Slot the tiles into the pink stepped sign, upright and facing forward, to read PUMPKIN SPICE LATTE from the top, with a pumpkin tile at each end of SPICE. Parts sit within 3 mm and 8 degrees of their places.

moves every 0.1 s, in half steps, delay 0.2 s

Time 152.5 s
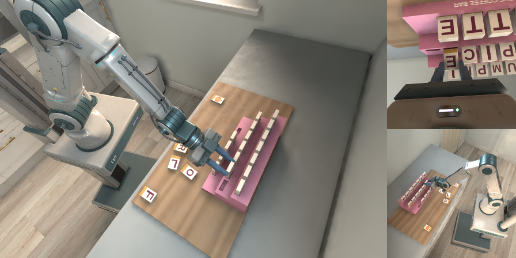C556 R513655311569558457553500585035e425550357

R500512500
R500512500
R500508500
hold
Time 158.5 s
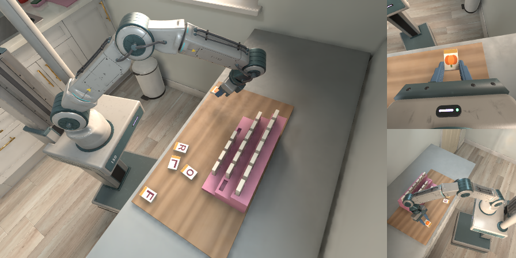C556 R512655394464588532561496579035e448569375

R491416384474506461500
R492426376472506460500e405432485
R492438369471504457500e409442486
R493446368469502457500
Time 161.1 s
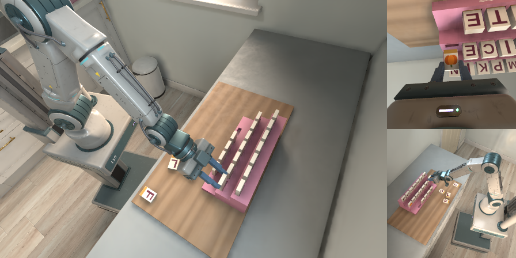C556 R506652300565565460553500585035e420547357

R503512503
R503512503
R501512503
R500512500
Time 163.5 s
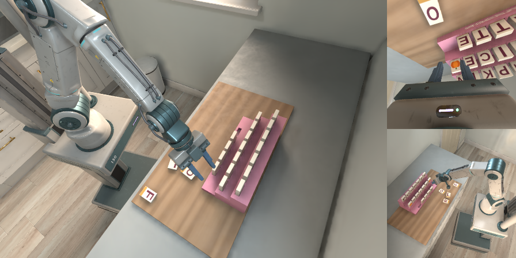C556 R493655310535588469580489560047e419546370

R431526539565550526500
R434530542568548525500
R434532542571548521500
R435534538572546518500
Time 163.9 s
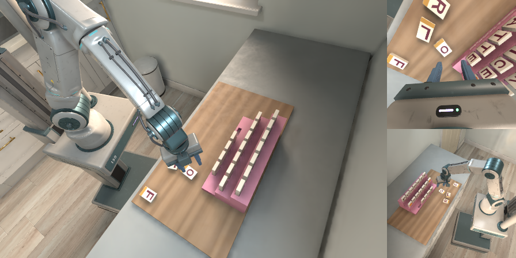C556 R479661318513599503597487523047e422548364

R438534537574544512500
R448534532571538509500
R459530526564534504500
R471524515552526502500
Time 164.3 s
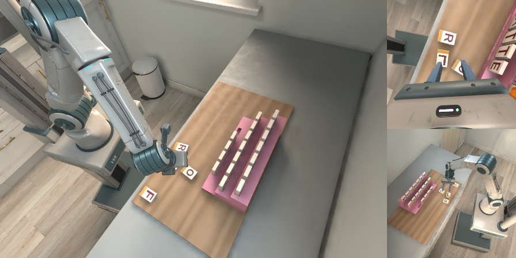C556 R467667326512587547599494487047e429553351

R482518508539518499500
R492510504522510499500
hold
R500500500
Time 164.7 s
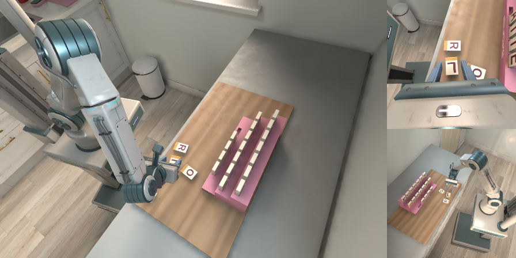C556 R463671328520571567596499472047e434559339

R500502500
hold
hold
hold
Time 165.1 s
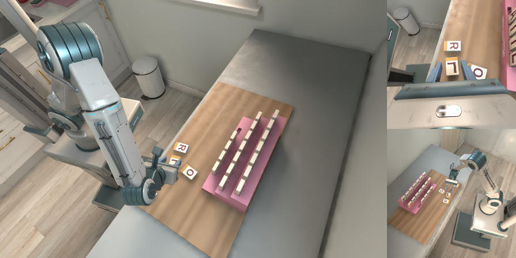C556 R463672328520571568596500472047e435560339

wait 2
R500518500500498500500
R500536500e529528491
R501538498502498501500
R501526498
R498512499
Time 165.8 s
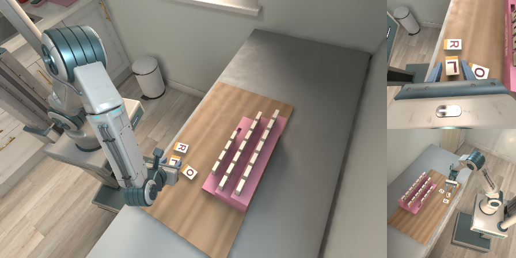C556 R463676328519571568596500473047e439564338

hold
hold
R500500500500500500479
hold
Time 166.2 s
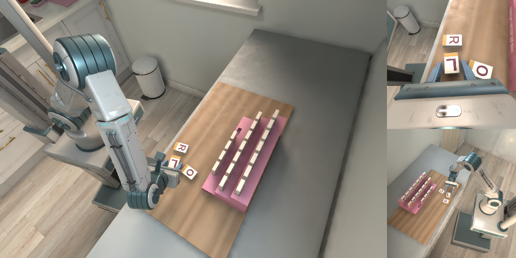C556 R463679328519570568596500473047e440565337

hold
hold
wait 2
R500476500496498499500
R504448501491496495500
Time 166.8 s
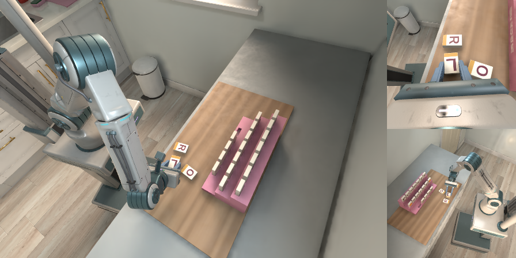C556 R463679328519570568596500473035e440565337

R514420507478486486500
R528408517463476478500
R550404527451468472500
R568406535444464467500
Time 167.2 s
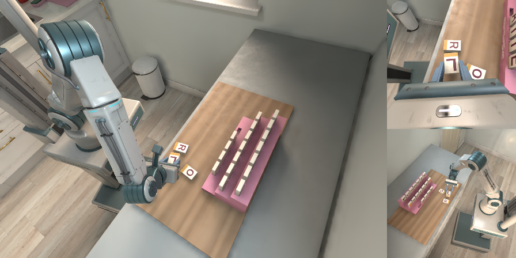C556 R465667329520576562598491480035e428553347

R584418539441460464500
R593428544438460465500
R600442547438460467500
R606452549437462469500
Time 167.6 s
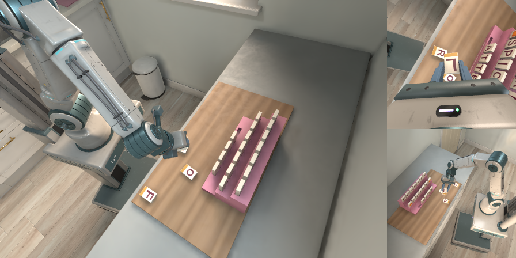C556 R480649336526590534594468514035e408542360

R609470550436462471500
R611484553434464472500
R611508553433466474500e551522578
R605530551435468479500e569540608
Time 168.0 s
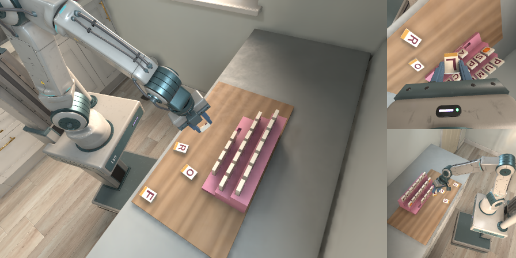C556 R501641346540592502577465554035e407541369

R591558543440474483500
R571578534447480487500
R544584520458486491500
R524578509470490495500
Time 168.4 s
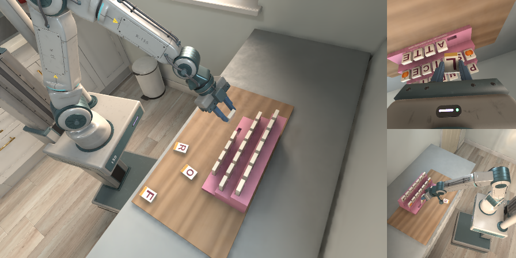C556 R522648356555580474559485580035e421552392

R509562499482496498500
R501546496490498498500
R499528496
R499516497
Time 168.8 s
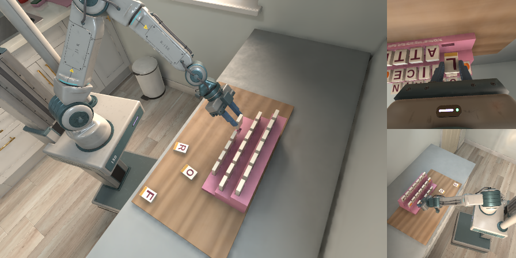C556 R527661358559572464553499585035e429564407

R501506498498500499500
hold
R498500499
R498500499
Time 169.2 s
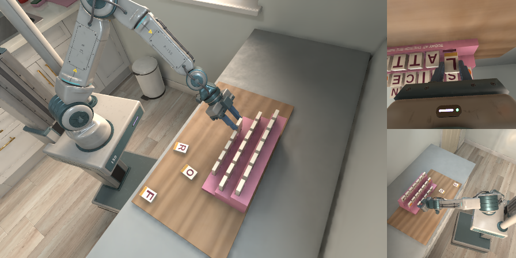C556 R527664358560571463553500585035e430566409

hold
R499504497501500503500
R498508495502500505500
R498510493504500506500
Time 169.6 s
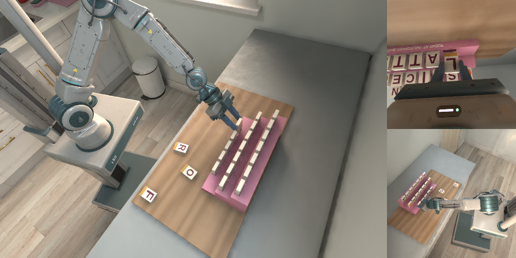C556 R526664358560571463553500585035e430566408

R499510496
R498512499
R498512499
R500512500
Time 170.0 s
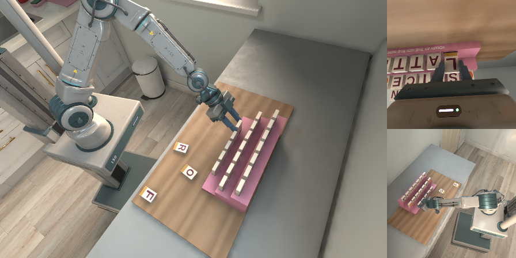C556 R526666357558573464553500585035e432565406

R500512500499500502500
R500510500
hold
hold
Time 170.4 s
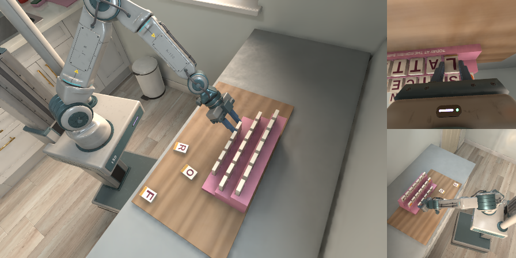C556 R526669357558573464553501585035e433567406

R500502500500500500510
R500502500500500500505
R497502497
hold
